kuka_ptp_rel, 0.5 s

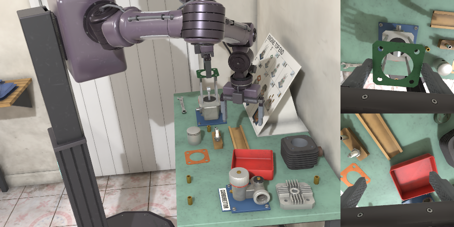R joints 107 64 -126 109 -68 0 95, 426 -322 149, 0 0 -100, 61 -79 0, 110. L joints 105 7 -112 88 -71 15 147, 473 -13 212, 0 0 -100, -40 -91 0, 86. Torso joints 811. Base. Camera -161 -1216 755, 31 83 -47, 91 -41 -11

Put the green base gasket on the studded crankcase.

L: PTP_REL {A1 -1.08, A2 -0.28, A3 -0.47, A4 -0.44, A5 0.61, A6 -0.89, A7 -0.08}
L: GRIP(84.8)
